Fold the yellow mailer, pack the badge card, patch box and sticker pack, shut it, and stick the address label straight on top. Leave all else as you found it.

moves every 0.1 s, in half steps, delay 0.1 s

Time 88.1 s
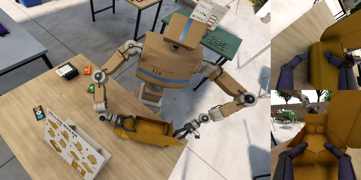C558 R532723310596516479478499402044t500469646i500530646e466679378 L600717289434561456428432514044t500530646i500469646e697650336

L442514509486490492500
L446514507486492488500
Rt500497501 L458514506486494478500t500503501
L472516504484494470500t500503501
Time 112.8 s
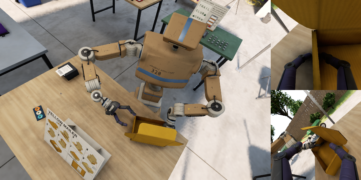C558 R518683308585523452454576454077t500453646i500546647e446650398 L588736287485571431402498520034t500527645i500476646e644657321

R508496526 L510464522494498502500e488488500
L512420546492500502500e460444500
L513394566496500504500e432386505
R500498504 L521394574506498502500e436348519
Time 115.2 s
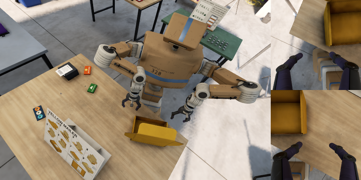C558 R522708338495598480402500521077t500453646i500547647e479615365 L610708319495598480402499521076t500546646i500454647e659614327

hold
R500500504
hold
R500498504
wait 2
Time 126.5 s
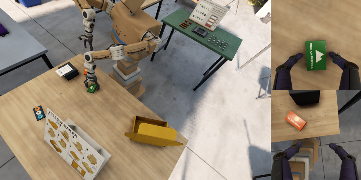C558 R421708477484598487435500576077t500453646i500547647e404616524 L441738392495598480403500524074t500545646i500455647e493645407

Lt500495500i500505500
Lt500496500i500505500
Lt500495500i500505500
Lt500495500i500505500
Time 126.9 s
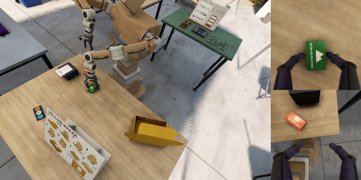C558 R421708477484598487435500576077t500453646i500547647e404616524 L441738392495598480403500524064t500539646i500459646e493645407

Lt500495500i500505500
L504500500t500495500i500505500
Lt500495500i500505500
L504498500t500495500i500505500
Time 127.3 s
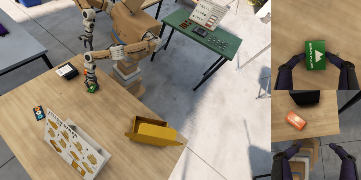C558 R421708477484598487435500576077t500453646i500547647e404616524 L441738392495598480403500524055t500535646i500463646e493645407

L504492500t500495500i500505500
L504484500t500496499i500505499
L504472500t500490497i500515497
L504462500t500484495i500524494
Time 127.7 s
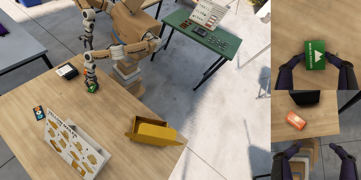C558 R421708477484598487435500576077t500453646i500547647e404616524 L441736392495598480403500525051t500532646i500464647e493644407

L504446500t500483495i500526493
L504438502i500527493
L504456502t500483496
L504480500
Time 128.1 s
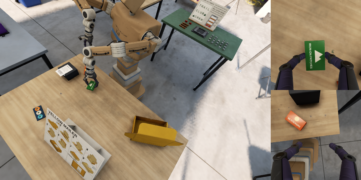C558 R421708477484598487435500576077t500453646i500547647e404616524 L441726392495598480403500525048t500531646i500466646e495637406

hold
hold
L504476502
L512456496
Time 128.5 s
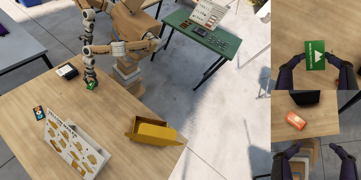C558 R421708477484598487435500576077t500453646i500547647e404616524 L441725392495598480403500524048t500531646i500466646e495636406

L550456473
L591470447
L611478433
L617482429500498500500
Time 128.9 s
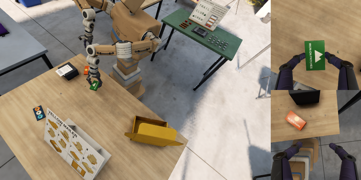C558 R421708477484598486435500576077t500453646i500547647e404616524 L452717385495598479403500525048t500531646i500466646e503629396

L615484431
L611484431502498498500
L611486431502498498500
L611488429500498498500e602492461
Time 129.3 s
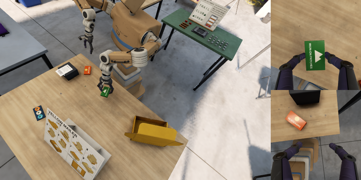C558 R421708477484598487435500576077t500453646i500547647e404616525 L476714370494598480403499524048t500531646i500466646e525624379

L611488429500498498500e602496471
L609490429e600500479
L611490427500498498500
L609490427500496500500
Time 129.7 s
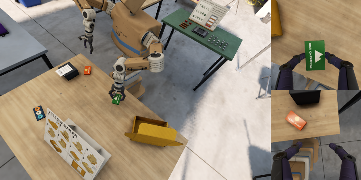C558 R421708477484598487435500576077t500453646i500547647e404616525 L499712355495598480403500523048t500531646i500466646e549624372

L607492429
L609492429
L609492429498498498500
L607492431
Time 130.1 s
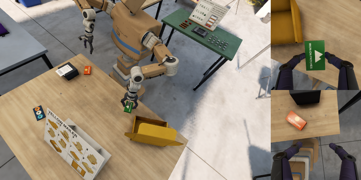C558 R422708477484598487435500576077t500453646i500547647e404616525 L521711339495598480402499521048t500531646i500466646e570627372

L609492431498498498500
L611490429
L609490431498498498500
L599490437
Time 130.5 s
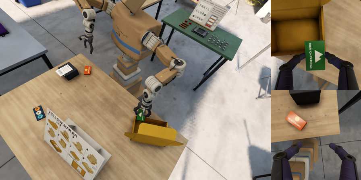C558 R422708477484598487435500576077t500453646i500547647e404616525 L544710324495598480402499520048t500531646i500466646e584633374

L564492461
L524494486
hold
hold
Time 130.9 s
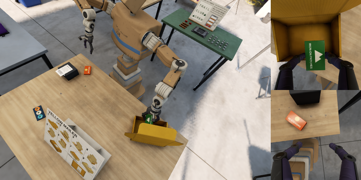C558 R421708477484598487435500576077t500453646i500547647e404616525 L555710317495598480402499519048t500531646i500466646e587634375

hold
hold
L498496504
hold
L498494504
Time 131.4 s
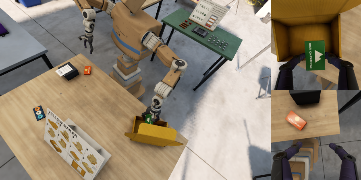C558 R422708477484598487435500576077t500453646i500547647e404616525 L555710317496598480402500519048t500531646i500466646e586634375

hold
hold
L500496504
L492508486500498500500
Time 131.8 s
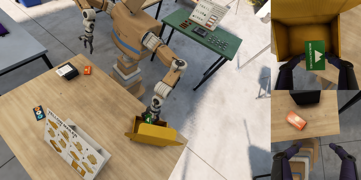C558 R421708477484598487435500576077t500453646i500547647e404616525 L555710317496598480402500519048t500531646i500466646e586634375

L478528454500496500500
L475552442500496500500
L478574454e424548473
L488584474
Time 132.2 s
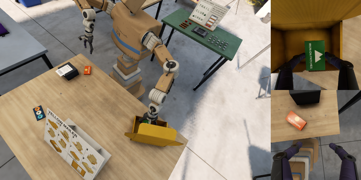C558 R421708477484598487435500576077t500453646i500547647e404616525 L551718308497598480401500517048t500531646i500466646e575634371

L498582490
L500566498
L500548502
L500530504
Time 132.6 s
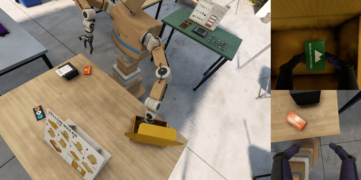C558 R422708477484598487435500576077t500453646i500547647e404616525 L550734305497598480401500517048t500531646i500466646e567645369

L500512504
hold
hold
hold
Lt500491498i500513498
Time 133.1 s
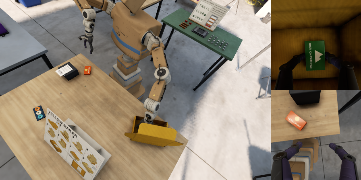C558 R421708477484598487435500576077t500453646i500547647e404616525 L549737305496598480401500517050t500532646i500465646e566648369

Lt500499500i500501500
Lt500502500i500498500
Lt500504500i500496500
Lt500509500i500493500
Lt500509500i500492501
Lt500509500i500492501
Lt500503500i500493501
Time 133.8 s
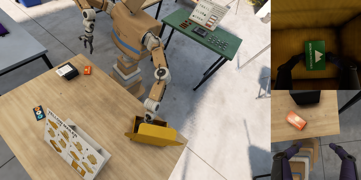C558 R421708477484598487435500576077t500453646i500547647e404616524 L549737305496598480401500517063t500541646i500461646e566648369

Lt500499500i500493501
hold
L504476504i500494500
L504438506i500494500
L502404510i500502500
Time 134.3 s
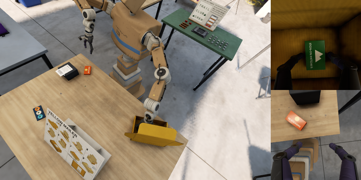C558 R421708477484598487435500576077t500453646i500547647e404616524 L550736305497598480401500517069t500541646i500456647e567647369

L504396520i500505500
L512402536i500506500
L521416556
L503440578502504500500
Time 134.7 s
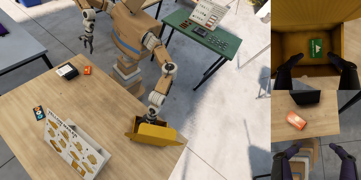C558 R421708477484598487435500576077t500453646i500547647e404616525 L551717308496598479402500517066t500541646i500458647e575637371

L465470596502512498500
L433488603502518498500
L423494605504520498500
L423496605504522500500
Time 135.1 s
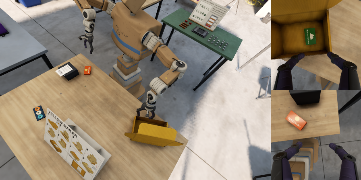C558 R422708477484598487435500576077t500453646i500547647e404616525 L545709325495598479403500524065t500541646i500460647e587636375

L423496607504522500500e478482494
L423496605504522500500e466476490
L423496605504522500500e452466489
L421498607504522500500e438460489
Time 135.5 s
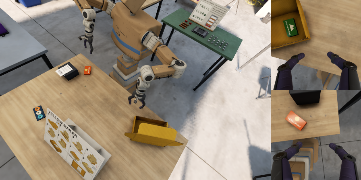C558 R421708477484598487435500576077t500453646i500547647e404616525 L529709346492598480408501539064t500541646i500460647e584634374

L423496605502520500500
L423494607502520502500
L423496607504522502500e406456501
L425496605504522500500e396450509
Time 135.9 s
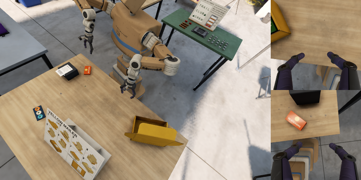C558 R421708477484598487435500576077t500453646i500547647e404616525 L512708367490598482415501552064t500541646i500460647e569626372

L423496607502522500500
L421496609502522500500
L423498605502522502500
L423496605500522502500
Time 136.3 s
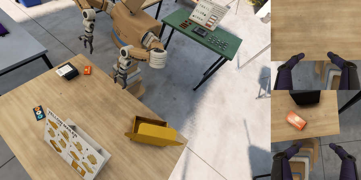C558 R421708477484598487435500576077t500453646i500547647e404616524 L496708388487598484424501565064t500541646i500460647e547617375

L425496603500522502500
L441496583500518500500e416490545
L472498542e460494526
hold
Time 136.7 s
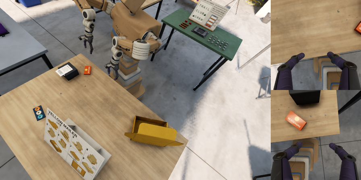C558 R421708477484598487435500576077t500453646i500547647e404616524 L481708408485598486434501575064t500541646i500460647e524615385

L502498500502500502500
hold
B501496500
B504487500
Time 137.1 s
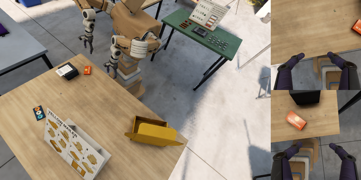C558 R421708477484598487435500576077t500453646i500547647e404616524 L480708410484598486435500576064t500541646i500460647e523614385

B508474500
B512462501
B515452502
B517445502
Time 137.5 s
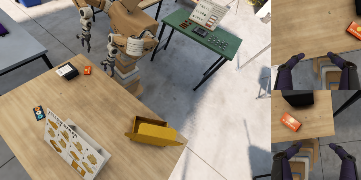C558 R413708482484598487435500576077t500453646i500547647e395616530 L471708415484598487435500576064t500541646i500460647e514614391

B519440502
B519441501
B518443501
B515452501
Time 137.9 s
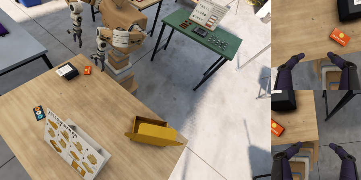C558 R392708495484598487435500576077t500453646i500547647e374616542 L451708428484598486434500575064t500541646i500460647e494614404

B512462501
B507475501
hold
hold
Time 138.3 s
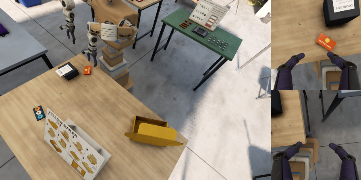C558 R377709504485598486435500576077t500453646i500547647e360616551 L436708437485598486434500575064t500541646i500460647e480614413

hold
hold
hold
hold
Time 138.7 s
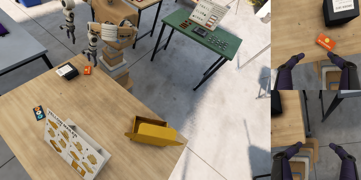C558 R377708504484598487435500576077t500453646i500547647e359616552 L436708437484598486434500575064t500541646i500460647e479614414

hold
hold
L488502500502478500500t500512500i500488500
L474508498502454498500t500517500i500483500
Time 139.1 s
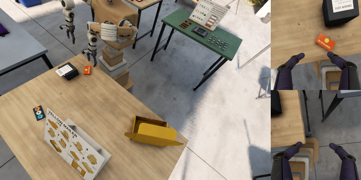C558 R377708504484598486435500576077t500453646i500547647e359616552 L436708437484598486434500575064t500541646i500460647e480614413

L466510498502442498500
L466510500502444498500
L468508500502444500500e460500534
L470510498500444500500e460498538
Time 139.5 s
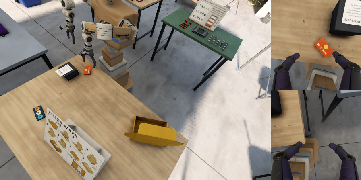C558 R377708504484598487435500576077t500453646i500547647e360616551 L430710437491598484411500547096t500557646i500444647e472617418

L466508498498444500500e458508536
L468510498496444500500e460518532
L468510498496442502500e460518536
L470508498496446502500e464510540
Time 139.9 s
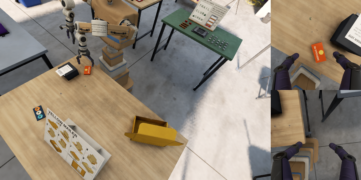C558 R377708504484598486435500576077t500453646i500547647e360616551 L423713436500598481400501508098t500558646i500443647e463618425

L482504500496468502500e476504530
L494500500498488502500
hold
hold
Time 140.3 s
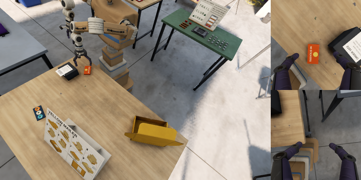C558 R377708505484598486435500576077t500453646i500547647e360616551 L418714435504598480402500482098t500558646i500443647e458619430

hold
hold
L504498500
hold
hold
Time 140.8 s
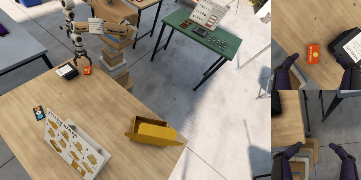C558 R377708504484598486435500576077t500453646i500547647e360616551 L418714435504598480402500482098t500558646i500443647e459619430

L504498500
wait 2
L512532520500508500500t500493500i500504500
L520568536500516500500
L518584534500516500500i500504500
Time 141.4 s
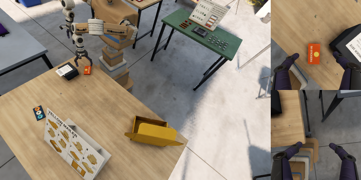C558 R377708504484598486435500576077t500453646i500547647e360616551 L420719438503598480401500486093t500555646i500444647e458620430

L512582520t500498500i500505500
L508570510500504500500
L504554504t500505500i500505500
L502530500i500505500
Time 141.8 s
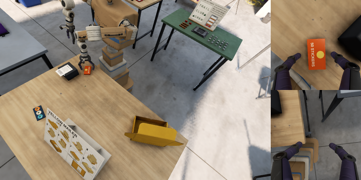C558 R377708504484598486435500576077t500453646i500547647e360616551 L422736442503598479400501492085t500551646i500449647e454632431

Lt500504500i500505500
Li500505500
Li500505500
Li500505500
Li500506500
hold
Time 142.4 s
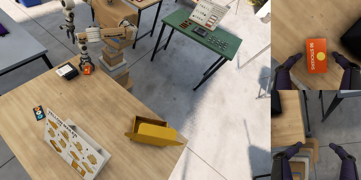C558 R377708505484598486435500576077t500453646i500547647e360616551 L422738441502598479400501492085t500555646i500454646e453635431

Li500506501
Lt500493500i500506500
Lt500486500i500516499
Lt500479499i500526497
Lt500480499i500526496
L504492500t500481497i500521495
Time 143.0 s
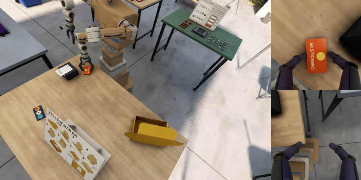C558 R377708505484598486435500576077t500453646i500547647e360616551 L421738441502598479400500492054t500542646i500471645e453635431

L504484500t500480497i500520495
L504472500t500480496i500521494
L504462502i500522494
L502446502t500482497i500524493
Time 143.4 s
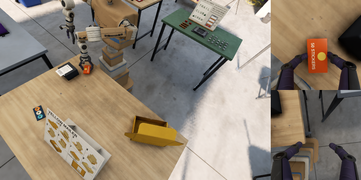C558 R377708504484598486435500576077t500453646i500547647e360616551 L422735441502598479400500492050t500538646i500471646e454633431

L502436500
L502454500
hold
hold
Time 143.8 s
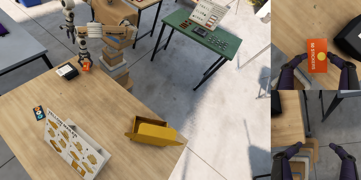C558 R377708505484598486435500576077t500453646i500547647e360616551 L422725441502598479400500492050t500538646i500471646e456626430

hold
L504474502
L506454500500504500500e512464502
L518454494502526500500
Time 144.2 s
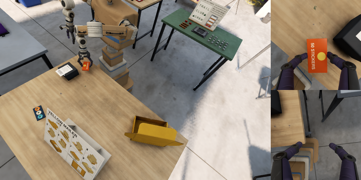C558 R377708504484598486435500576077t500453646i500547647e360616551 L422722442502598479400500492050t500538646i500471646e456625430

L532464488502550500500
L540470484502562500500
L540470484502564500500
L540472484502564500500
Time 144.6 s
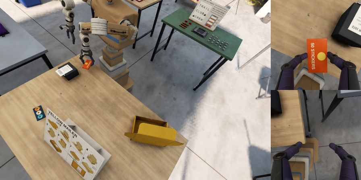C558 R377708504484598486435500576077t500453646i500547647e360616551 L427715439494598481404500527050t500538646i500471646e464616425

L540472486500564500500
L540472486498562500500
L536472488498558500500
L524482492498538500500
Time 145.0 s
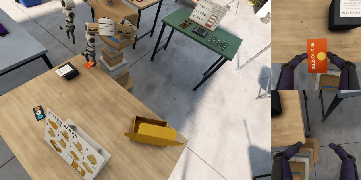C558 R377708504484598486435500576077t500453646i500547647e359616551 L435709436486598485426500567050t500538646i500471646e476611418

L510492498500514500500e514494496
L502496500500502500500
L500496502
B500500501
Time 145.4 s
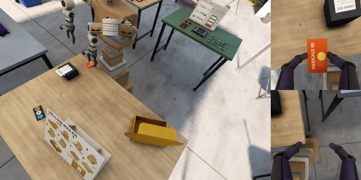C558 R377708504484598486435500576077t500453646i500547647e360616551 L437708435484598486434500576050t500538646i500471646e482609416

B498503508
B495508522
B491515539
B488520553
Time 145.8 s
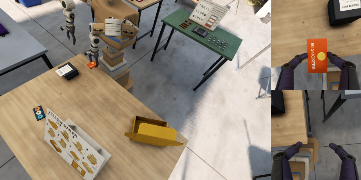C558 R380708500485598486431500573077t500453646i500547647e361616548 L443708434485598485431500573050t500538646i500471646e486609416

B485524564
B484526569
B483527571
B483527571
